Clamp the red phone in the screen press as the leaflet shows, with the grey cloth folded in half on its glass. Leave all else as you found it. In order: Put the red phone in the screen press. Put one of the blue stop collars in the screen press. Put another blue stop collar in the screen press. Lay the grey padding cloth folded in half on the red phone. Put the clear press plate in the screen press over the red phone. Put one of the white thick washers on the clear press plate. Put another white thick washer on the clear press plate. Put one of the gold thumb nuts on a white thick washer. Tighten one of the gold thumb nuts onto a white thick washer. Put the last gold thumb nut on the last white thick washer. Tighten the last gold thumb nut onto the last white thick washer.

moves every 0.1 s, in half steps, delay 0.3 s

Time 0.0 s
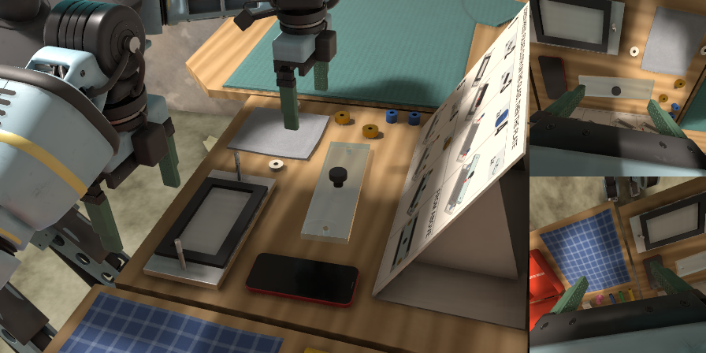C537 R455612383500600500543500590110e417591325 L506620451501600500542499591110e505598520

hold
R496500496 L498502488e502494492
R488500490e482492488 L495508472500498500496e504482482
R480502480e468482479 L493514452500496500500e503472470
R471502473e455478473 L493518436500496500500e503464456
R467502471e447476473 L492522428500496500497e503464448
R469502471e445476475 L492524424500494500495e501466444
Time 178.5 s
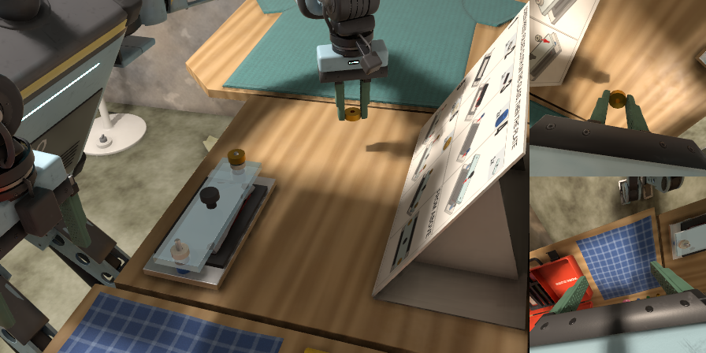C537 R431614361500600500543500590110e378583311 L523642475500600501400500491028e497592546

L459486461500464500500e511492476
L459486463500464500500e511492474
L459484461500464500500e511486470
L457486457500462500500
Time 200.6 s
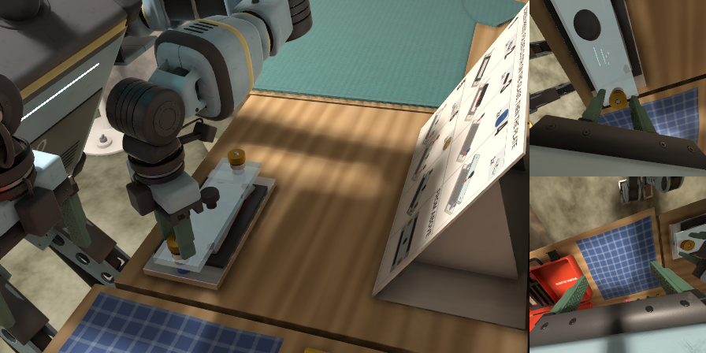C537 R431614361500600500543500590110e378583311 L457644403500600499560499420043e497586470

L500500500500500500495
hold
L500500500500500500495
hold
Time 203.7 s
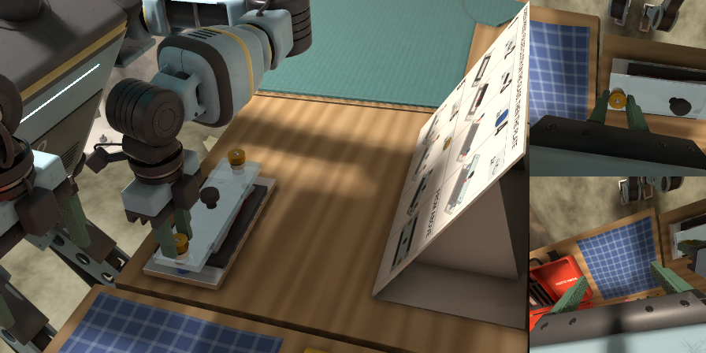C537 R431614361500600500543500590110e378583311 L457645405501600500561499579029e497592469

L502502500500610500500e500498500
L502502500500610500500
L502502500500602500500
L500502500500566500500
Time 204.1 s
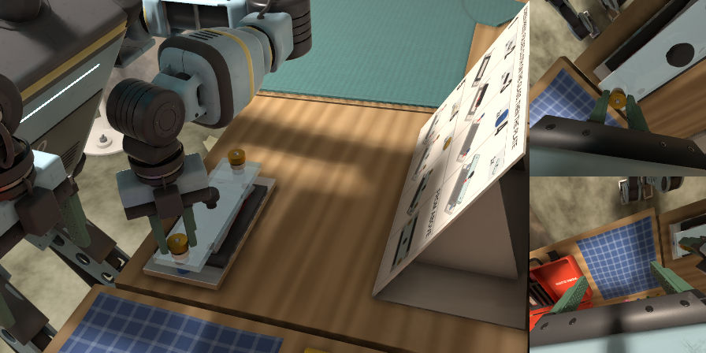C537 R431614361500600500543500590110e378583311 L457645404501600499598500520029e498593469

hold
hold
hold
L500502500500500500515
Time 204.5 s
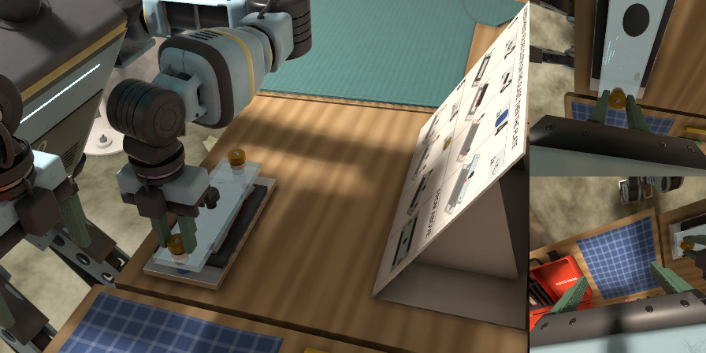C537 R431614361500600500543500590110e378583311 L458645404500600499592500461029e498593469

L500502500500500500514
hold
hold
hold
hold
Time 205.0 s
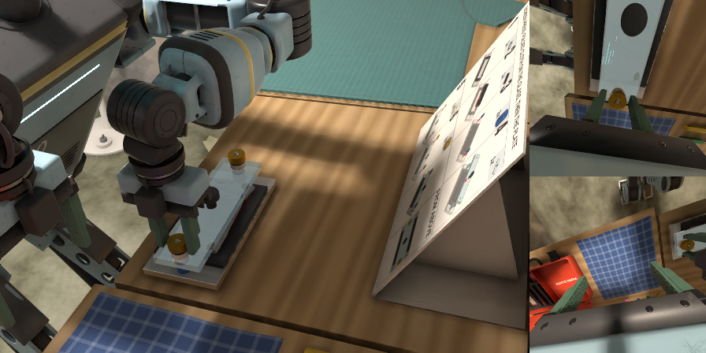C537 R431614361500600500543500590110e378583311 L458645404500600499592500460043e498593469

L500500500500456500500
L500500500500414500500
L500500500500398500500
L500500500500398500500
L500500500500398500500e498490498
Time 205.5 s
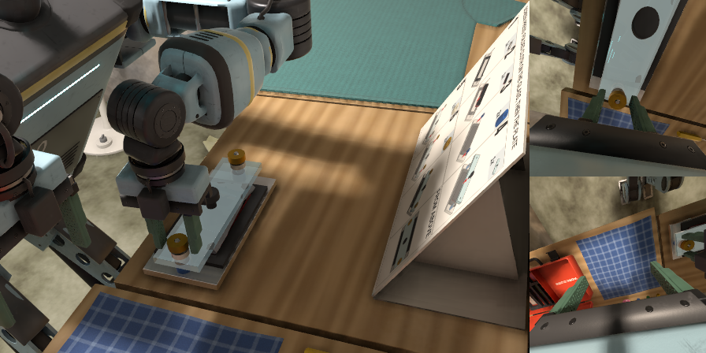C537 R431614361500600500543500590110e378583311 L458645404500600499598499482043e498593469

L500500500500396500500
L500500500500398500500
L500500500500398500500
L500500500500396500500
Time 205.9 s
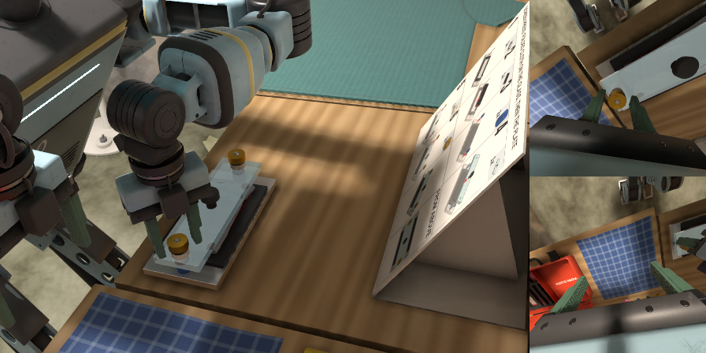C537 R431614361500600500543500590110e378583311 L457645405501600500578499563043e497592469

L500500500500398500500
L500500500500398500500
L500500500500398500500
L500500500500398500500e500492500
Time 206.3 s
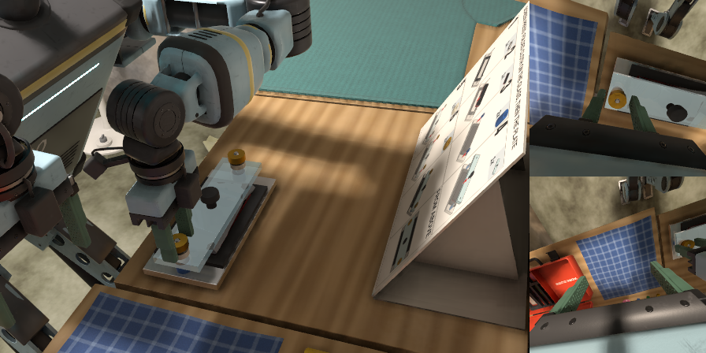C537 R431614361500600500543500590110e378583311 L457645405501600501522499598043e497592469

L500500500500398500500
L500500500500396500500
L500500500500396500500
L500500500500398500500
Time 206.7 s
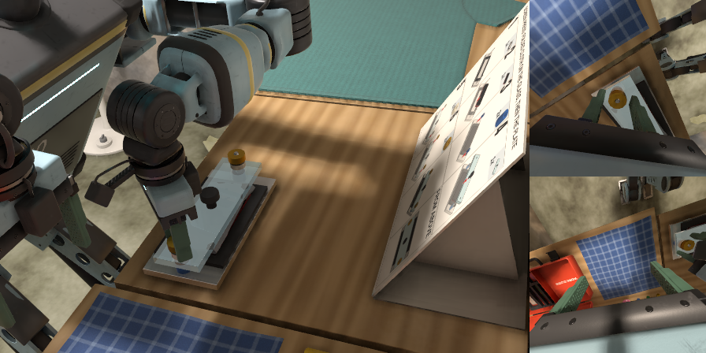C537 R431614361500600500543500590110e378583311 L456645405500600501449499586043e497591469

L500500500500398498500
L500498500500396498500e498488498
L500498500500398500500
L500500500498398500500
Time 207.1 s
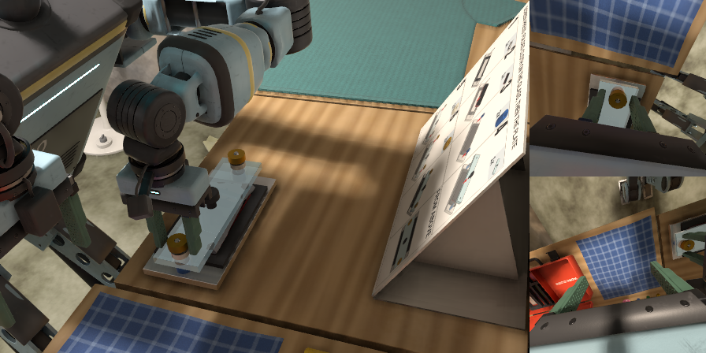C537 R431614361500600500543500590110e378583311 L455645404500600501401499516043e497591469

L500502500500398500500
L500500500500398500500
L500498500500396500500
L500498500500398500500e498488498
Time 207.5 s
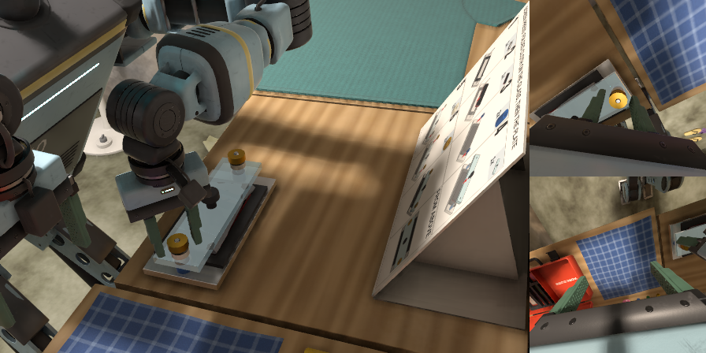C537 R431614361500600500543500590110e378583311 L456645403499600500418499443043e497589469

L500500500500398500500
L498500500500398500500
L500500500500398500500
L500502500500398500500
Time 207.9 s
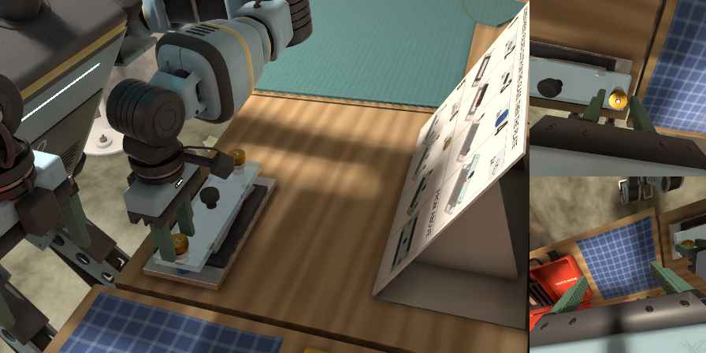C537 R431614361500600500543500590110e378583311 L456645403499600500480499402043e497587469

L500502500500404500500
L500500500500440500500
L500500500500478500500
L500500500
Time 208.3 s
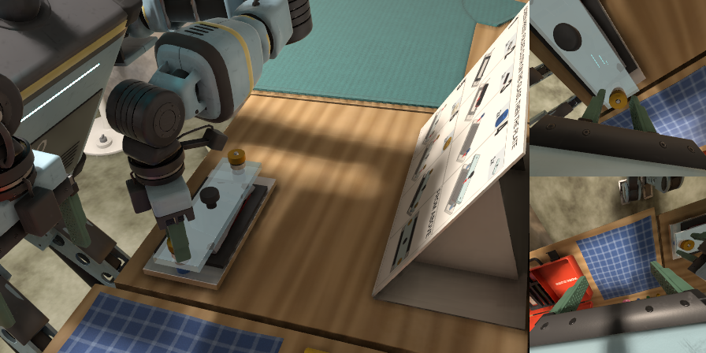C537 R431614361500600500543500590110e378583311 L457645403500600499545499411043e497587469

hold
L500500500500502500495
hold
L500500500500500500495
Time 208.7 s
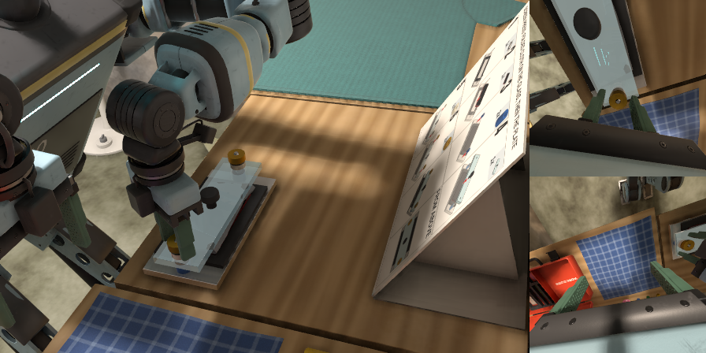C537 R431614361500600500543500590110e378583311 L457645403500600499561499420043e497586469

hold
L500500500500500500495
hold
L500500500500500500495
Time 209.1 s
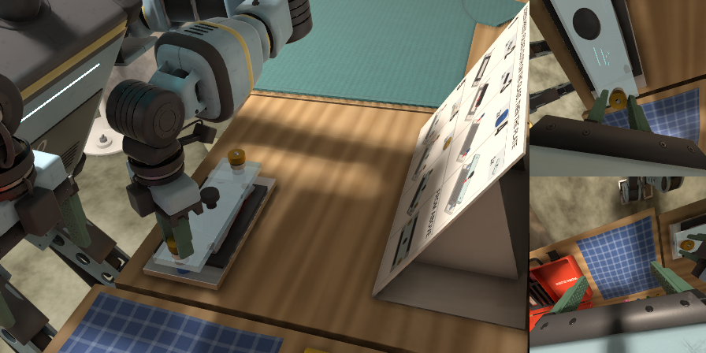C537 R431614361500600500543500590110e378583311 L457645403500600499560499420033e497586469

hold
L500500500500500500495
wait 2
L500500500500546500500
L500500500500592500500
L500500502500608500500e500502500
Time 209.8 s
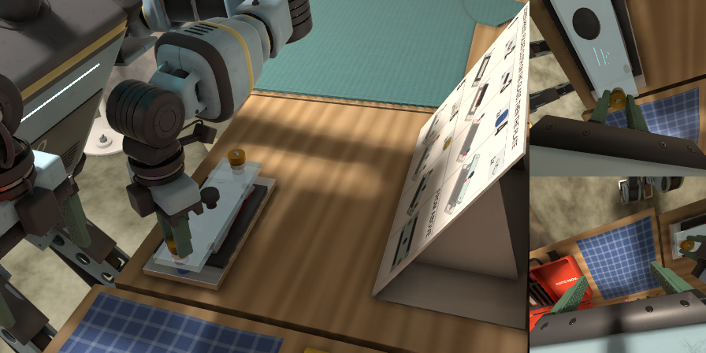C537 R431614361500600500543500590110e378583311 L457645403500600499560499420027e497586469

L500500502500608500500
L500500502500610500500
L500500502500610500500
L500500502500610500500
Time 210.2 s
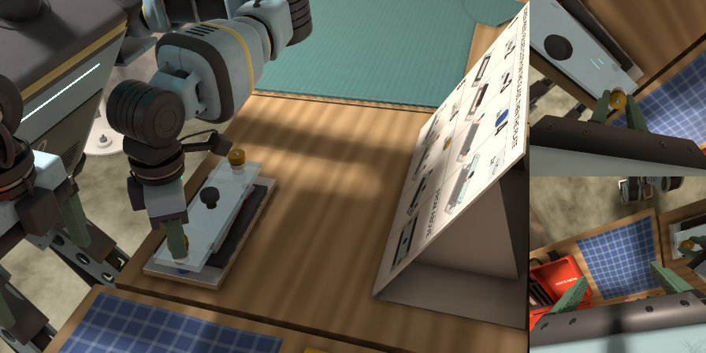C537 R431614361500600500543500590110e378583311 L457645403499600499511499401027e497587469

L500500502500610500500
L500500502500610500500
L500500502500610500500
L500500502500610500500e500498500
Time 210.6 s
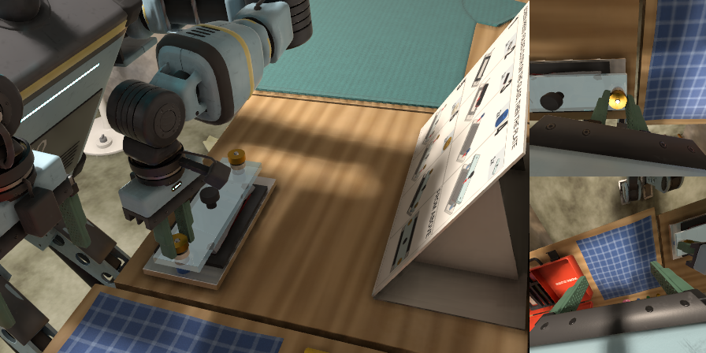C537 R431614361500600500543500590110e378583311 L456645403499600500435499424027e497589469

L500500502500610500500
L500500502500610500500
L500500500500610500500
L500500500500610500500
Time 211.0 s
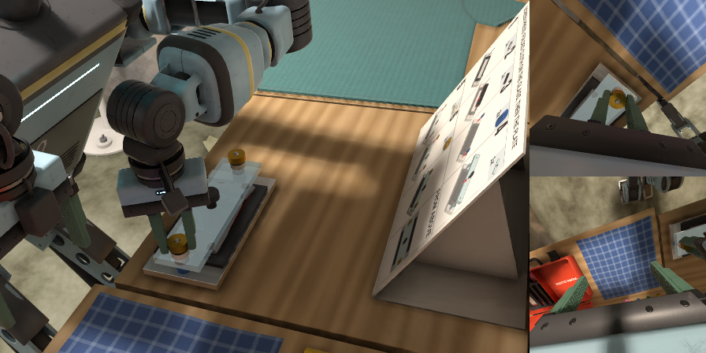C537 R431614361500600500543500590110e378583311 L455645404499600501400499496027e497590469

L500500502500610500500
L500500502500612500500
L500500502500612500500
L500500502500610500500e498496498
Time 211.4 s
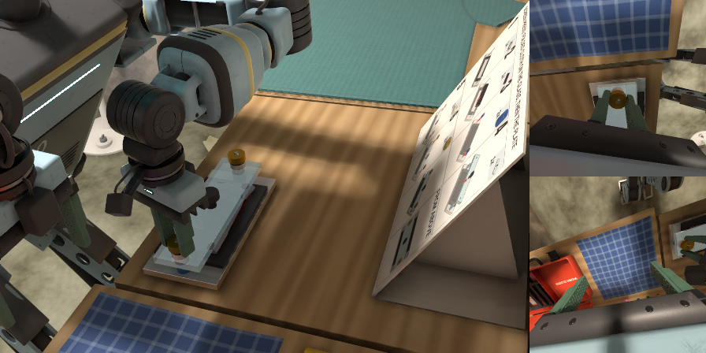C537 R431614361500600500543500590110e378583311 L456645404500600501429499570027e497591469

L500500502500610500500
L500500500500610500500
L500500500500610500500
L500500500500610500500
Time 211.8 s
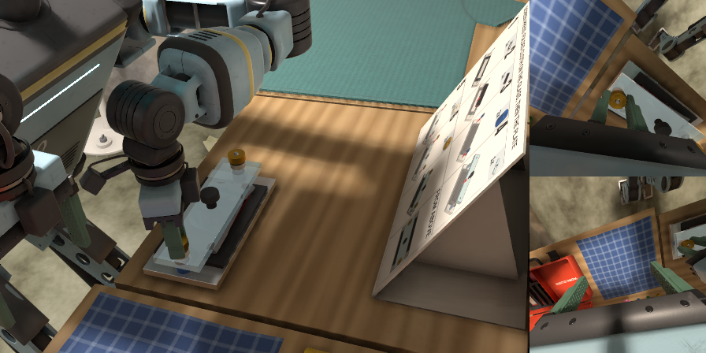C537 R431614361500600500543500590110e378583311 L456645405501600501503499600027e497592469

L500500500500610500500
L502500500500612500500
L502500500500610500500
L500500500500610500500
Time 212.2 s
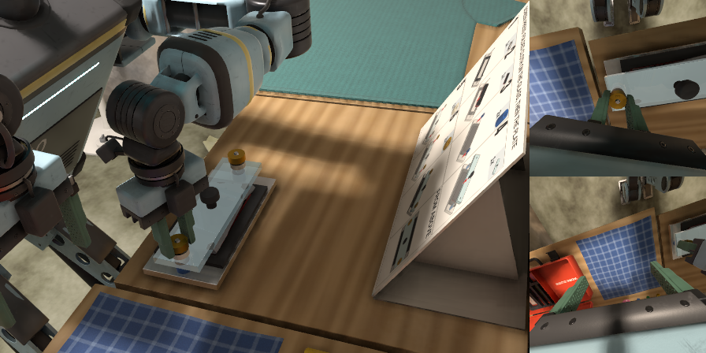C537 R431614361500600500543500590110e378583311 L457645405501600500582499557027e497593469

L500500500500602500500
L500500500500564500500
hold
L500500500500504500500
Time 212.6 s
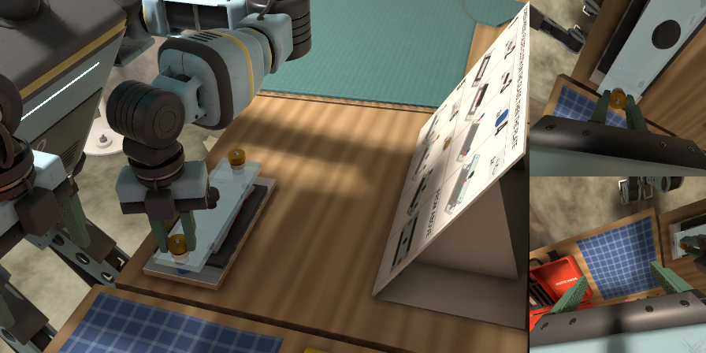C537 R431614361500600500543500590110e378583311 L458645404501600499599499488027e497594469

hold
hold
L500500500500500500516
hold
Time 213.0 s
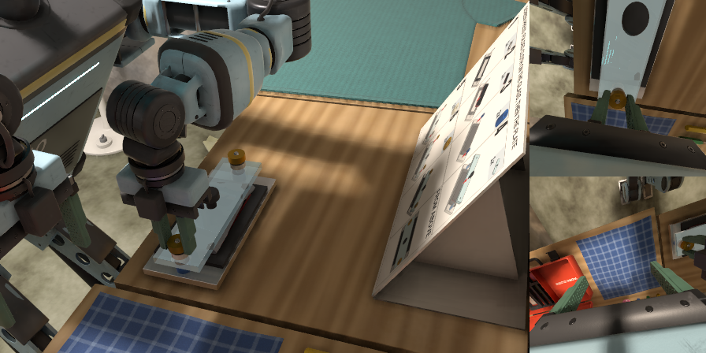C537 R431614361500600500543500590110e378583311 L458645404500600499592499461027e497594469

hold
hold
hold
hold
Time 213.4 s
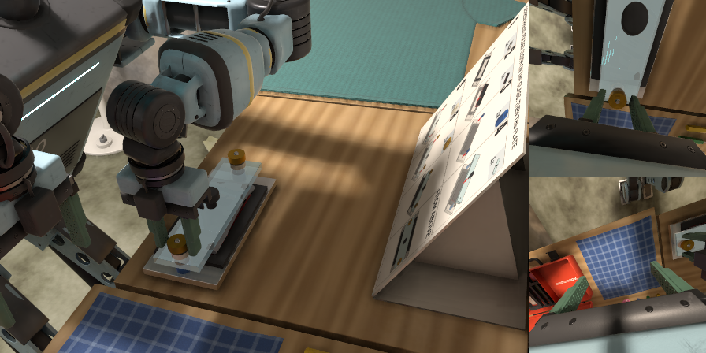C537 R431614361500600500543500590110e378583311 L458645404500600499592499461043e497594469

L500500502500454500500e500492500
L500500502500408500500
L502500500500392500500
L500500500500392500500
L500500500500392500500
L500500500500390500500
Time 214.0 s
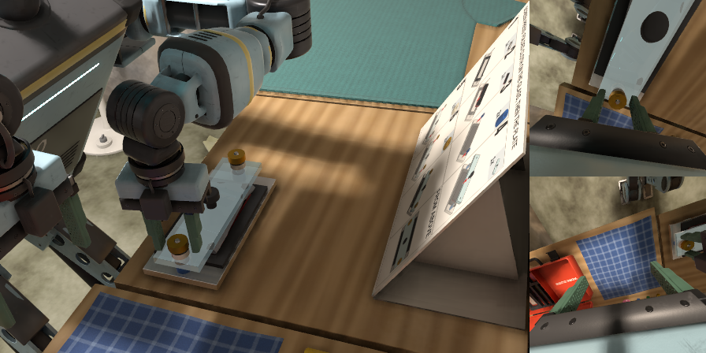C537 R431614361500600500543500590110e378583311 L458645404501600499600499493043e497593469

L500500500500390500500e500494500
L500500500500392500500
L500500500500392500500
L500500500500392500500
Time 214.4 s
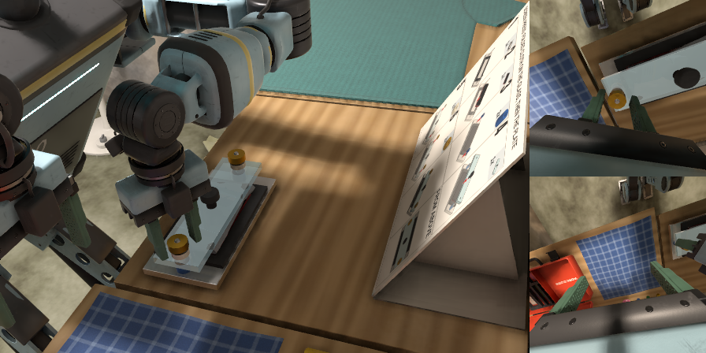C537 R431614361500600500543500590110e378583311 L457645405501600500574499568043e497593469

L500500500500392500500
L500500500500392500500
L498500500498390500500e502490504
L500500500498390500500
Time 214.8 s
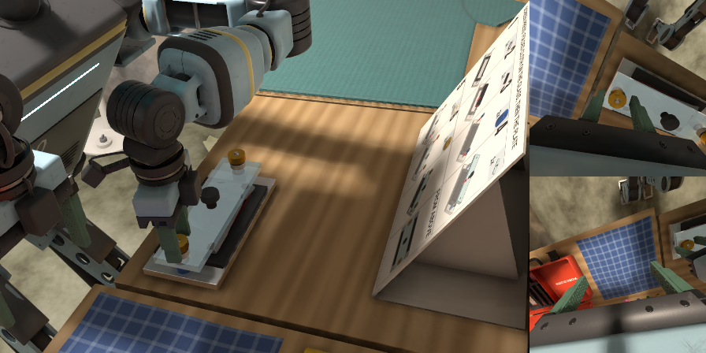C537 R431614361500600500543500590110e378583311 L456645405501600501502499600043e497592469

L500500500500392500500
L500500500500392500500
L500502500500392500500
L500502500500398500500
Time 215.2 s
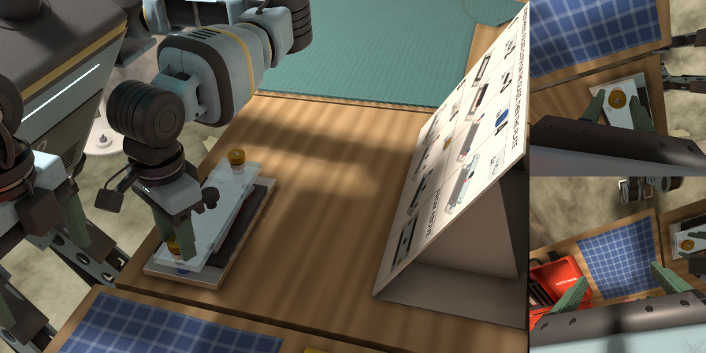C537 R431614361500600500543500590110e378583311 L456645405500600501422500562043e498591470

L500500500500434500500
hold
hold
hold
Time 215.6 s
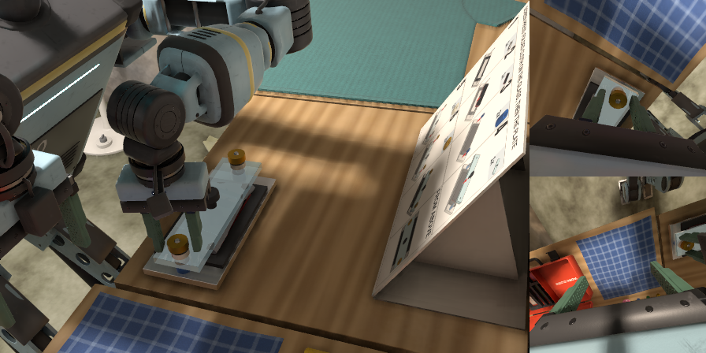C537 R431614361500600500543500590110e378583311 L455645404499600501400499498043e497591469

L500500500500500500460
L500500500500500500460
L500500500500500500460
L500500500500500500471
hold
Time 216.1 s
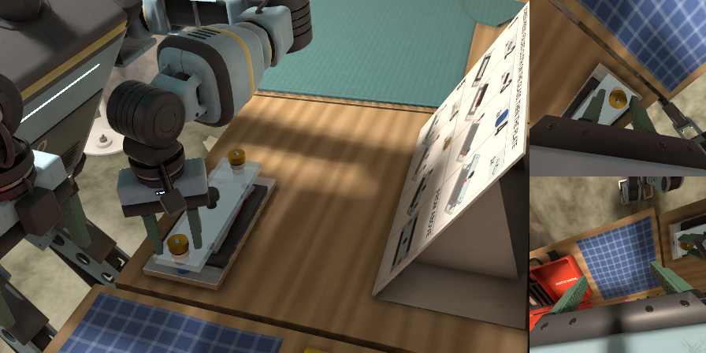C537 R431614361500600500543500590110e378583311 L455645404499600501401499488042e497590469

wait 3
L500500500500542500500
L500500500500586500500
L500500500500602500500e500500500
L500500500500602500500
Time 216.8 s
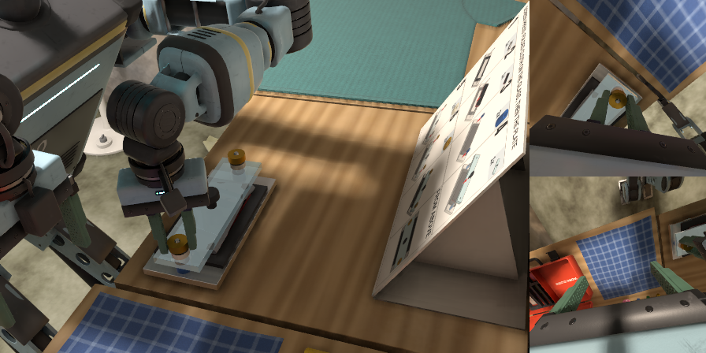C537 R431614361500600500543500590110e378583311 L455645404499600501400499491028e497591469

L498500500500602500500
L498500500500596500500
L498500500500562500500
hold
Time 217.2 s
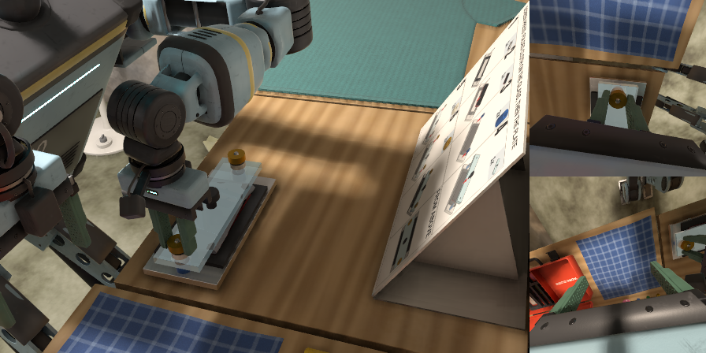C537 R431614361500600500543500590110e378583311 L456645404500600501416499554028e498591469

hold
hold
L498500500500528500500
L498500500500552500500
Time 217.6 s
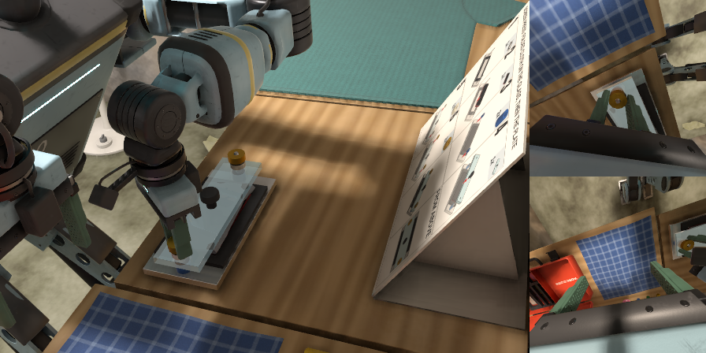C537 R431614361500600500543500590110e378583311 L456645405500600501449499586028e498592469

L498500500500540500500
L498500500500516500500
hold
hold
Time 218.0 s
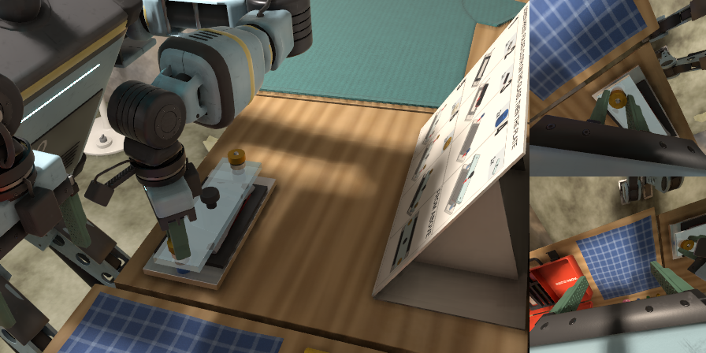C537 R431614361500600500543500590110e378583311 L456645405501600501466499594028e498592469

L498500502500528500500
L498500502500552500500
L498498502500540500500
hold
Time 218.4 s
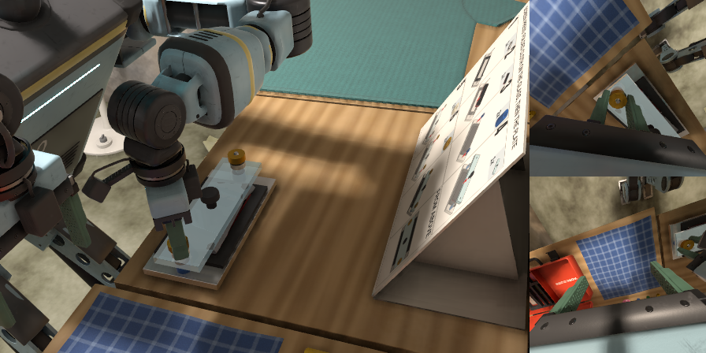C537 R431614361500600500543500590110e378583311 L456645405501600501473499596028e498592469

hold
hold
L500498502500530500500
L500498502500554500500e498494498
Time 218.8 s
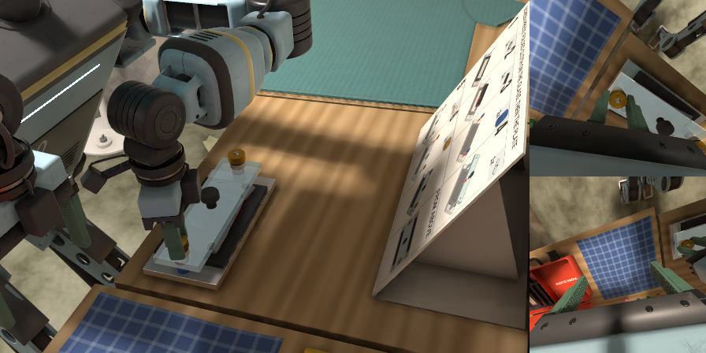C537 R431614361500600500543500590110e378583311 L456645405501600501498499600028e498593469

L500498502500540500500
hold
hold
hold
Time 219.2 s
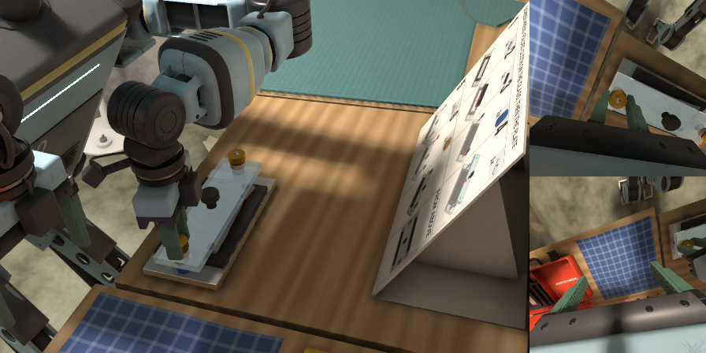C537 R431614361500600500543500590110e378583311 L457645405501600500518499598028e497592469

L498498502500530500500
L498500504500554500500
L498500504500540500500
L500500504500516500500
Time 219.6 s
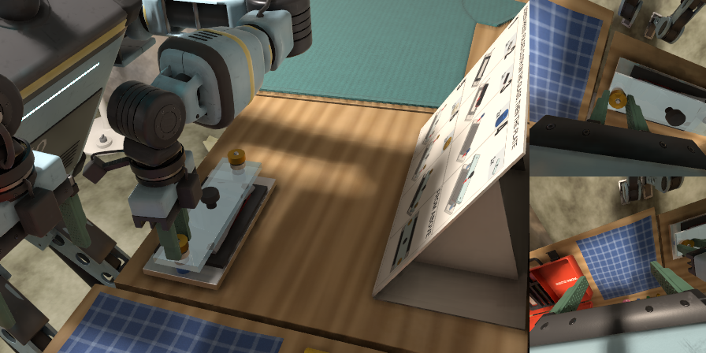C537 R431614361500600500543500590110e378583311 L457645405501600500524499597028e497592469

hold
hold
L500500504500516500500
L500500504500526500500
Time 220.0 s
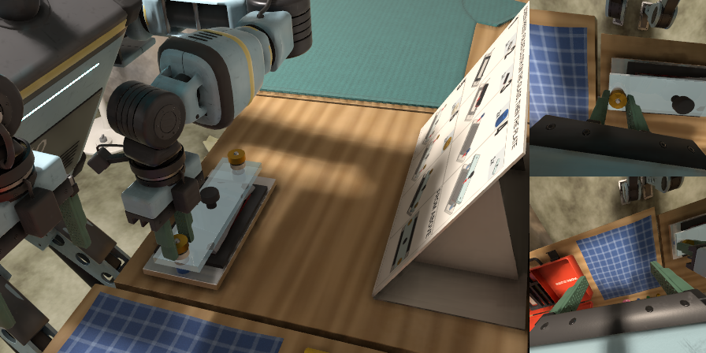C537 R431614361500600500543500590110e378583311 L457645405501600500548499588028e497592469

L500500504500520500500
hold
hold
L500500504500516500500
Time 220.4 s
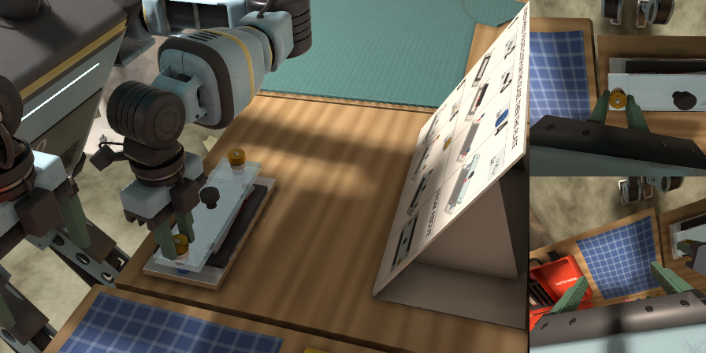C537 R431614361500600500543500590110e378583311 L457645405501600500556499583028e497592469

L500500504502528500500
L500500504502522500500
hold
hold
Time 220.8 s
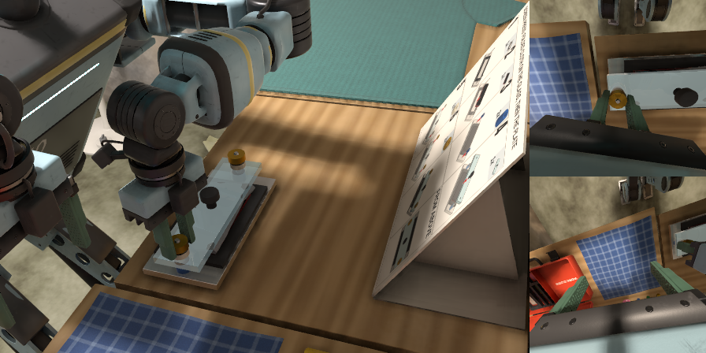C537 R431614361500600500543500590110e378583311 L457645405501600500563500578029e497593469

L502500502500516500500
L502500502500528500500
L500498502500522500500
hold
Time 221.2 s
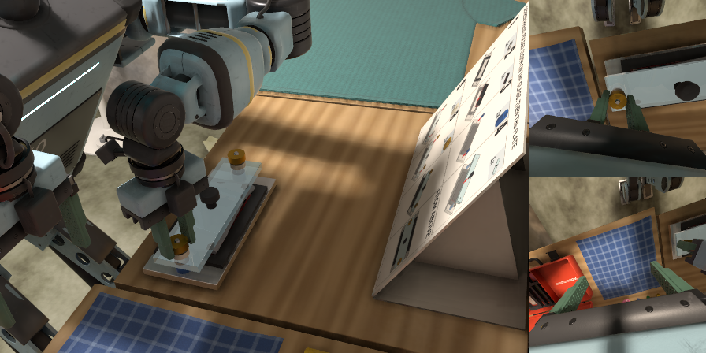C537 R431614361500600500543500590110e378583311 L457645405501600500567499574029e497593469

hold
L502500502500514498500
L502500502500526498500
L502500502502520500500
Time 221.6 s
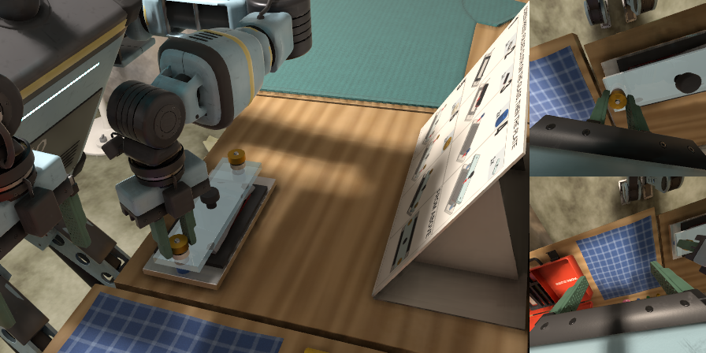C537 R431614361500600500543500590110e378583311 L457645405501600499576500565029e498593469

hold
L502500500500502500500
hold
L502500502500506500500
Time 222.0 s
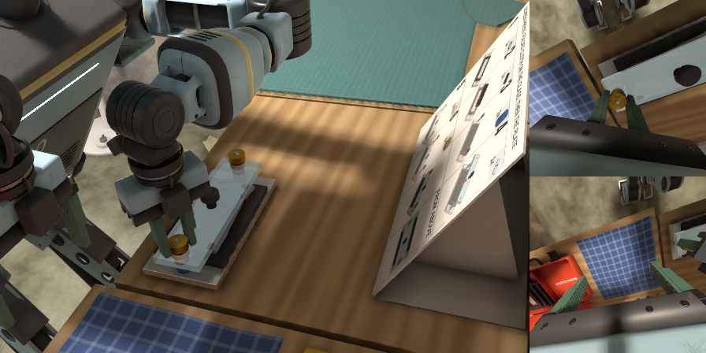C537 R431614361500600500543500590110e378583311 L457645405501600500583499555028e497593469

L502500502500528500500
L502500502500550498500
L502500502500538498500
L502500500500516500500
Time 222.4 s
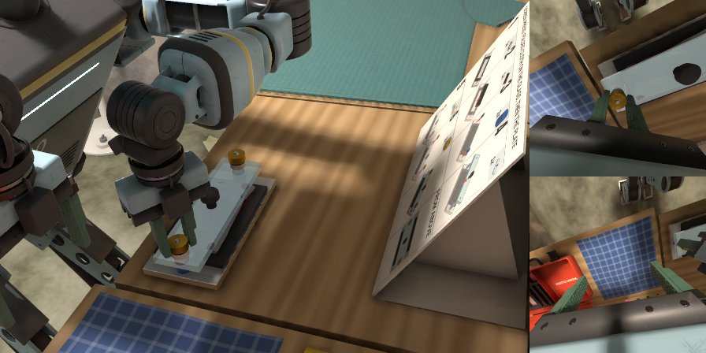C537 R431614361500600500543500590110e378583311 L457645405501600500585500553028e497593469

hold
hold
L502500502500516500500
L502500500500528500500
